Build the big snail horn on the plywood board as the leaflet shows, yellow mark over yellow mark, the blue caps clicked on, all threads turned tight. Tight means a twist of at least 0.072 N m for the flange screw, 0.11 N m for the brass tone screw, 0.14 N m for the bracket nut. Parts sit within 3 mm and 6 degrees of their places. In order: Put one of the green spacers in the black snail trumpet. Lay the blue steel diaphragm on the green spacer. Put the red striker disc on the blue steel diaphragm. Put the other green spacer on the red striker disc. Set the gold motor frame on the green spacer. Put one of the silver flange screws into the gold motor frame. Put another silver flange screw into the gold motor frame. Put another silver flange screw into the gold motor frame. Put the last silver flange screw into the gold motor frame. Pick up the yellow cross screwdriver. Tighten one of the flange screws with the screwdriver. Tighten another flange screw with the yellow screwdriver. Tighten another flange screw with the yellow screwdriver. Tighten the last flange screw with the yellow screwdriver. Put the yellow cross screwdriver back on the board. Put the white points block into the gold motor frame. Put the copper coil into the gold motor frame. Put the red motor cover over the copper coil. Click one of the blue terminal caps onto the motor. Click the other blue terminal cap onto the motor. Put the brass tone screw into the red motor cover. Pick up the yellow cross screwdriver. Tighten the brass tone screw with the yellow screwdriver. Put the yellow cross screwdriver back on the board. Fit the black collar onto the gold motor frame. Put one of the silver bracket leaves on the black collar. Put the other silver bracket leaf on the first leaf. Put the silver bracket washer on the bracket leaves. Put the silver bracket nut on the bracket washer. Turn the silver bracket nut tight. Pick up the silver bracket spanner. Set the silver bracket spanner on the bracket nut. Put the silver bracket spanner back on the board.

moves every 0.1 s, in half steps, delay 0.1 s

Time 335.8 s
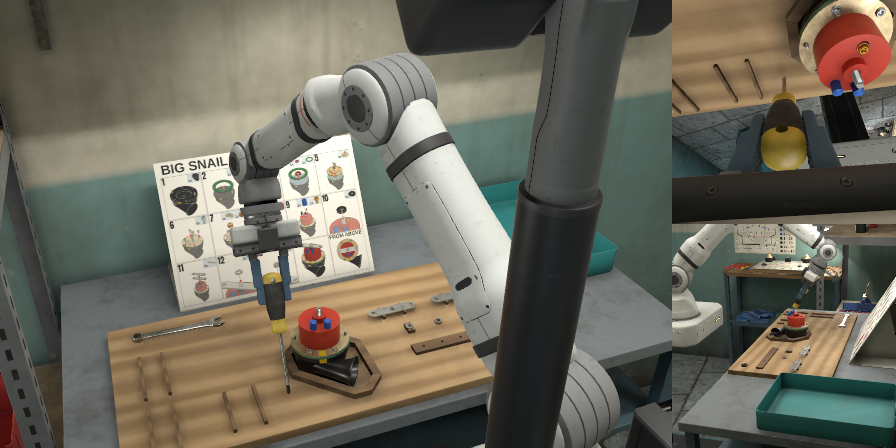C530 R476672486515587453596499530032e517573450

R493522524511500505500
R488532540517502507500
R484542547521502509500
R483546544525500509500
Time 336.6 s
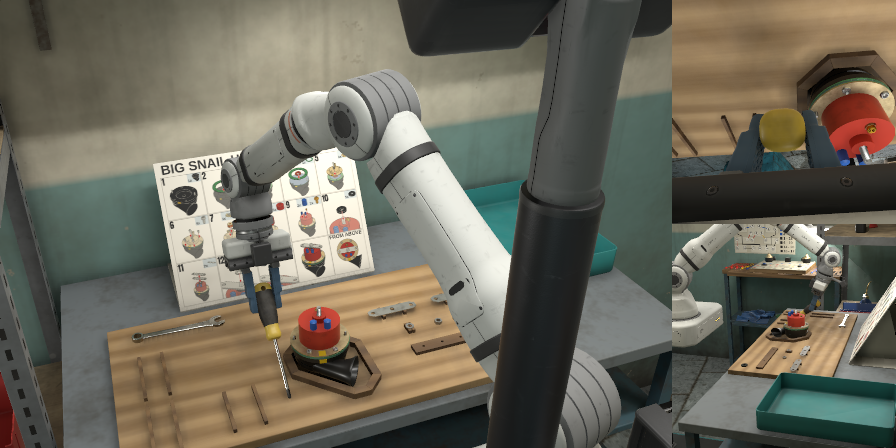C530 R471684498511595470594500534032e514578454

R491550528522502507500
R492552523522500507500
R493554522522500507500
R493554517522500507500
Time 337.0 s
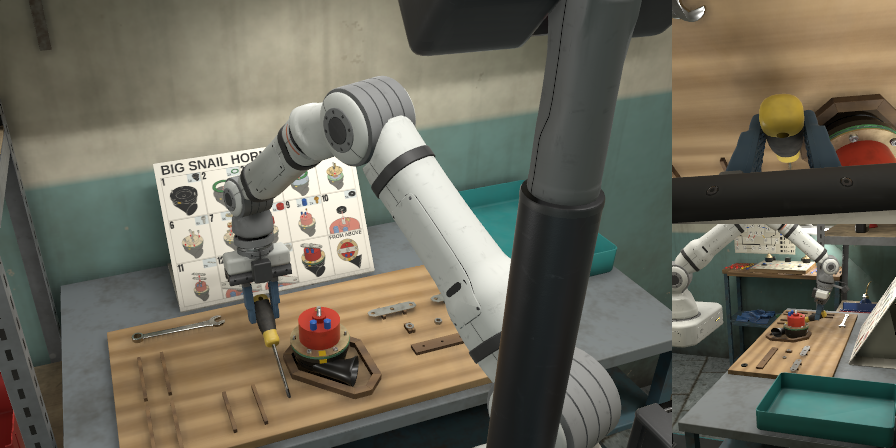C530 R469694503506598483594500534031e512581455

R496554514522500510500
R496546509519500508500
R498530506514500504500
R498514503509500504500
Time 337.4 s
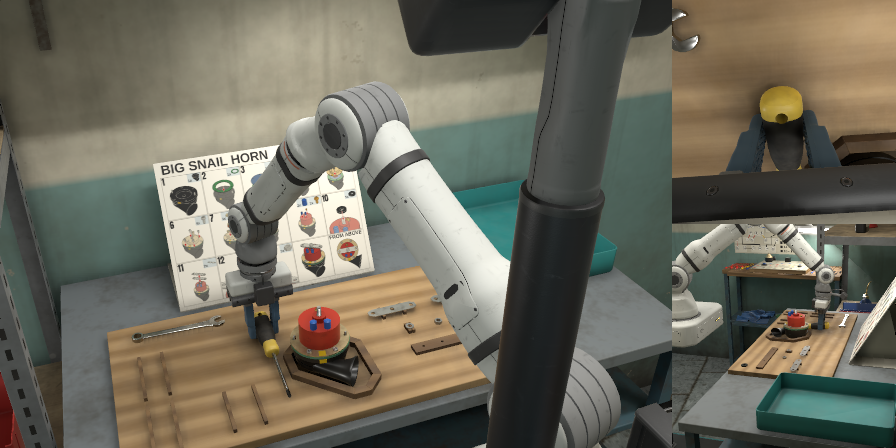C530 R468705506501600496594500534032e511583456

hold
R500504500
hold
hold
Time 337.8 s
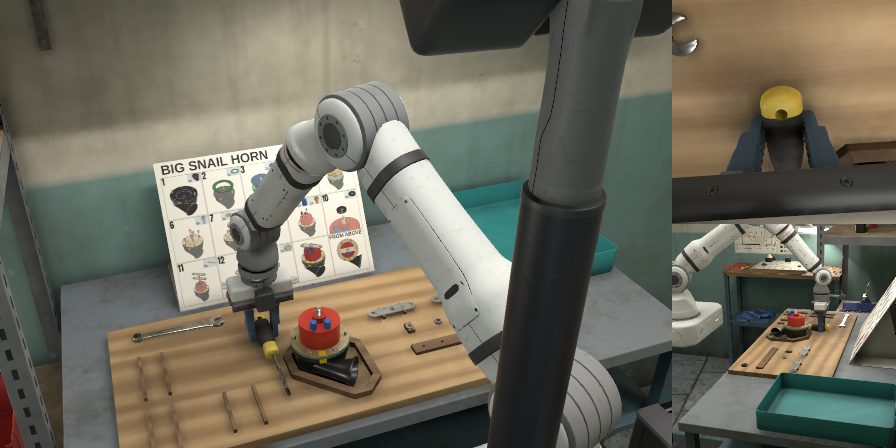C530 R468706507500600500594500534032e510583455

R500504500500502500510
R500504500500502500508
hold
hold
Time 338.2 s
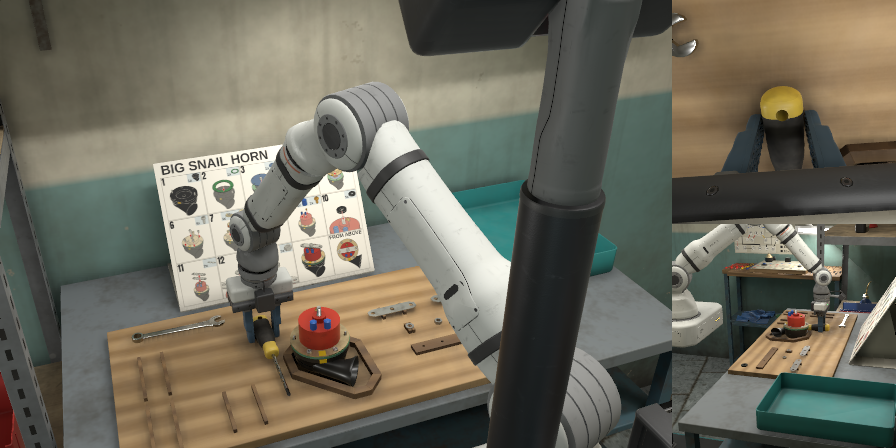C530 R468707507500600500594500534041e510583455

hold
hold
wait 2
R502482501
R502464501
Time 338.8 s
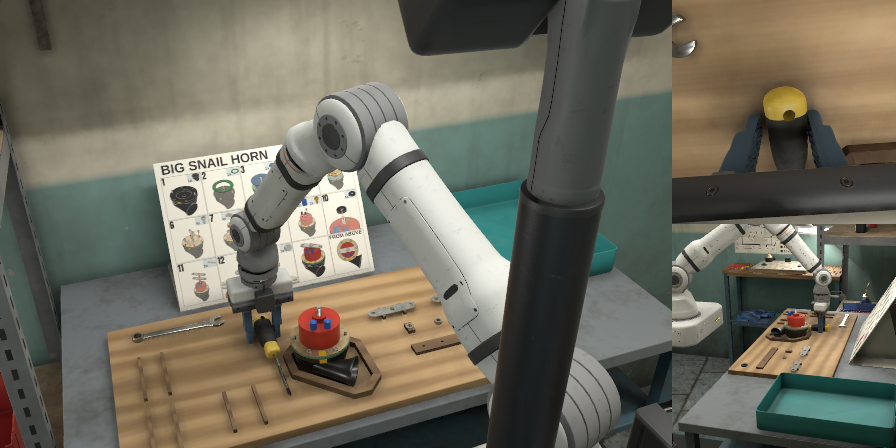C530 R468707507500600500594500533040e510583456

R500452500
R499448497
R498432499
R503412499
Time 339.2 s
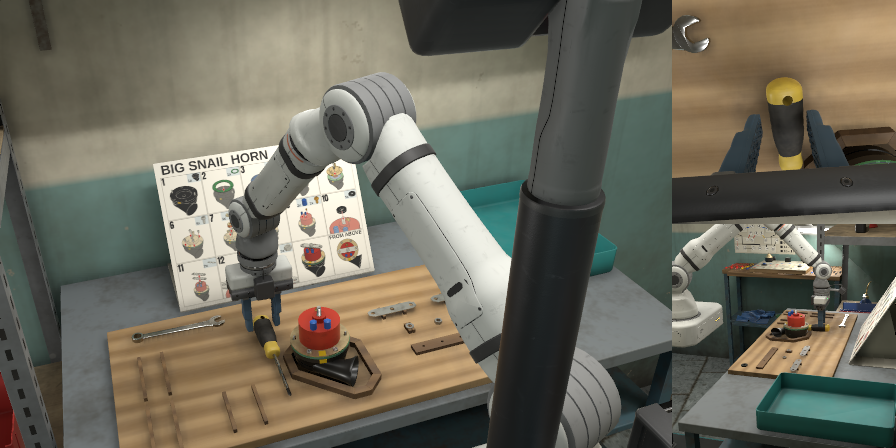C530 R468698507500600500594500533040e513578453

R520402499500512500500
R543412497498528499500
R577450493498552499500
R605490490500570500497
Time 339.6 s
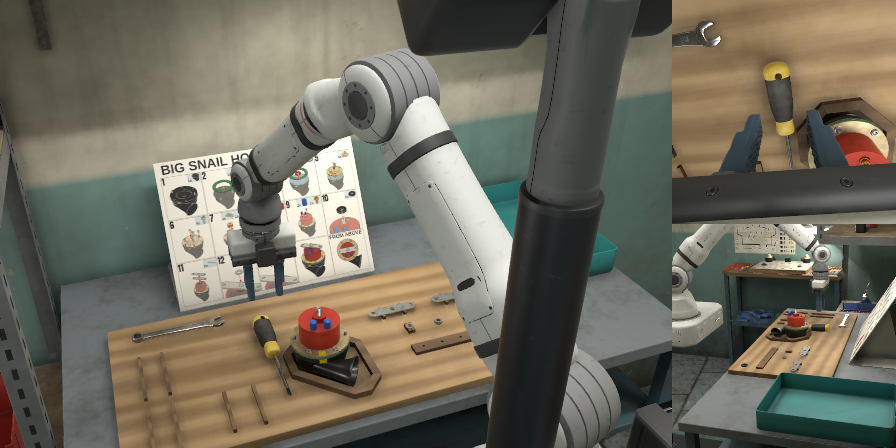C530 R472680506500600500597500525040e520569447

R620512488501582498500
R622514489499584497500
R622514489499582497500
R622514489500582500500
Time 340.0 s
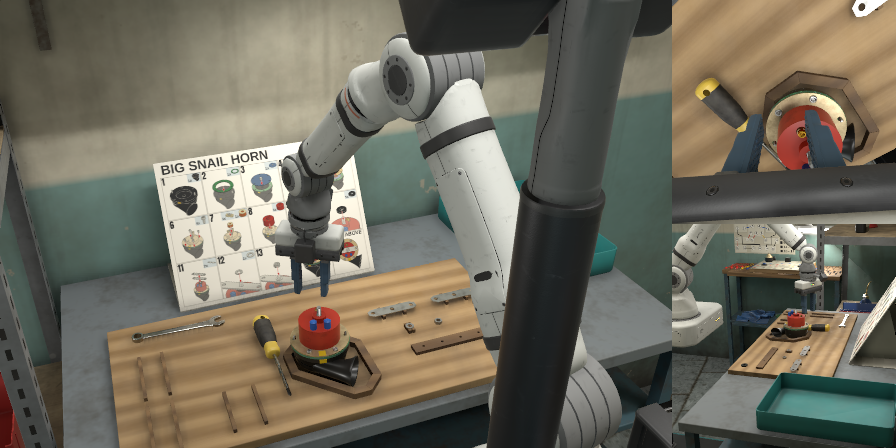C530 R494680504500600500596500472037e531561444

R623514488500582500500
R623512488498584499500
R622514489499584497500
R622514489499582497500
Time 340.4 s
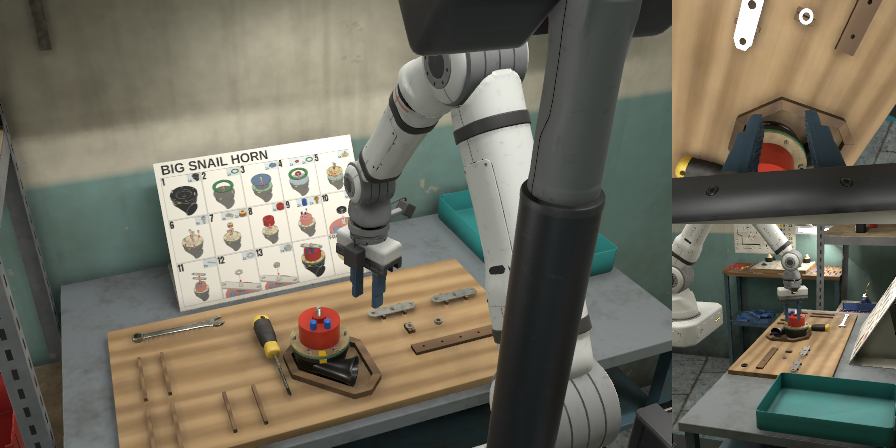C530 R519683502499600500565501424037e543557442

R620514488501582498500
R620512488501582498500
R622514489498582499500
R624514490498582499500
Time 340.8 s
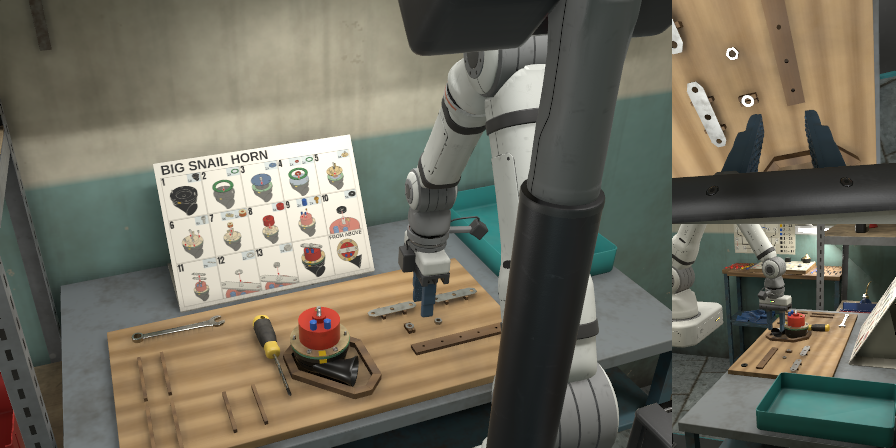C530 R543686500499600501512501401037e554555442

R622514489498584499500
R619514490499582497500
R614518491499580497500
R601526492499574497500
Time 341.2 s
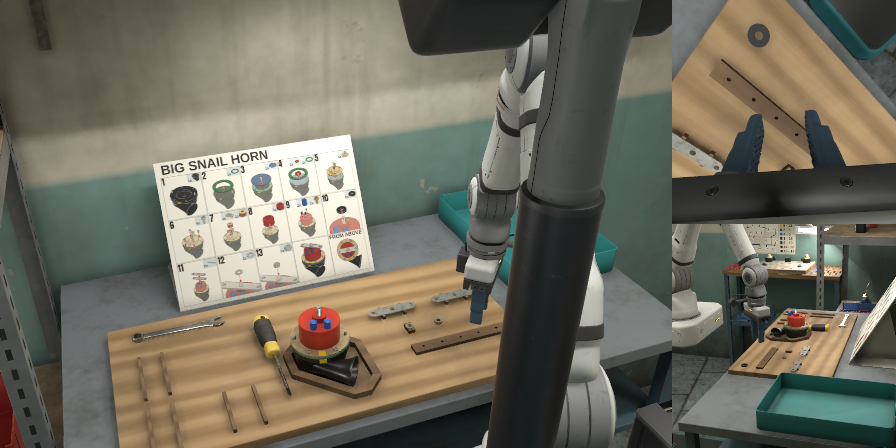C530 R568689497499600500456500410037e565555443

R568540495501548498500
R533548498
R510536499
hold
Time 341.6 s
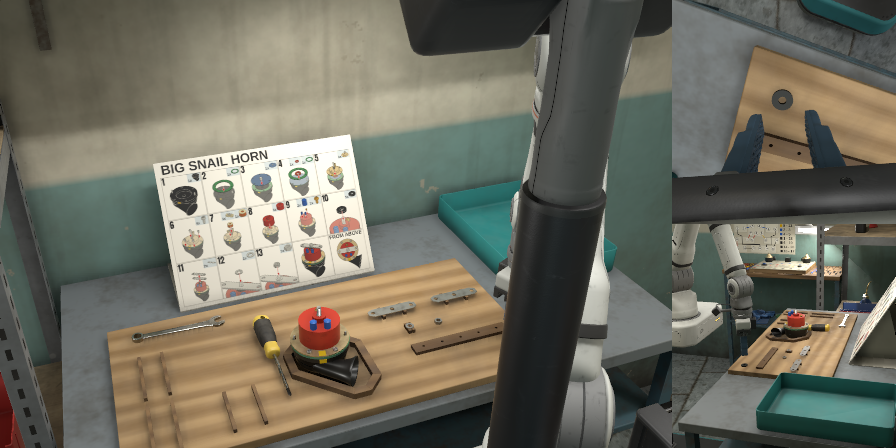C530 R583696496499600501427500432037e573558448

hold
hold
hold
hold
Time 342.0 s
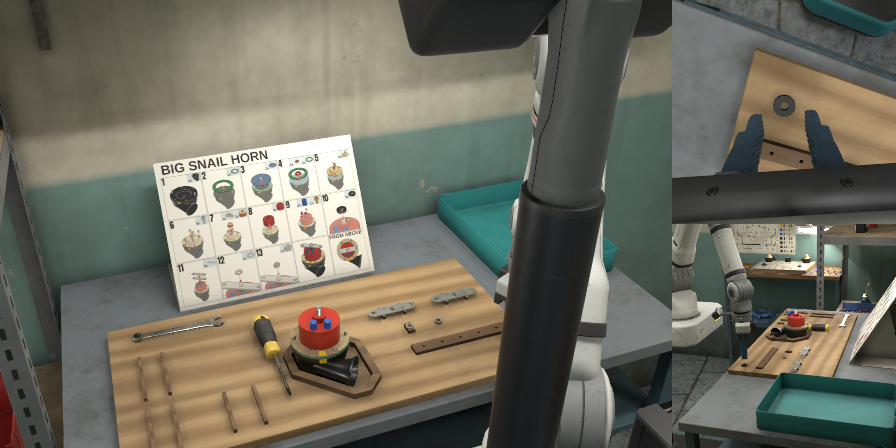C530 R583698496500600501428500431037e573559449

R500514500
R501528498
R501538498
R501534498
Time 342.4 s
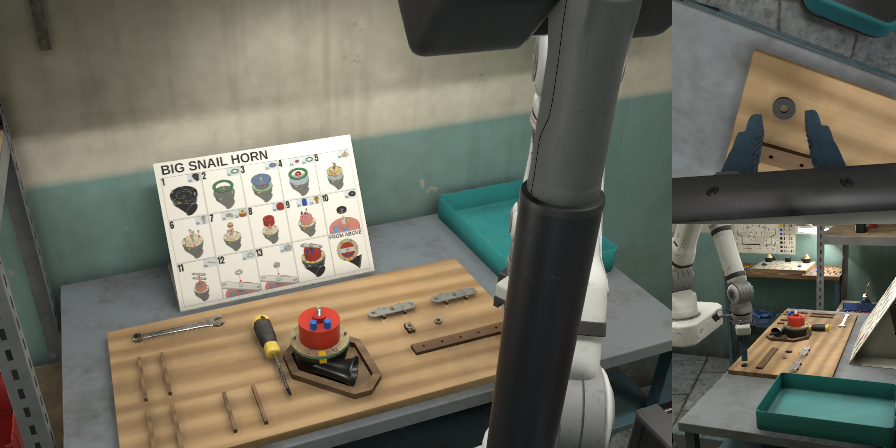C530 R583701496500600501428500431037e574561451

R500526500500502500500
R500518500
R500508500500500500500
hold
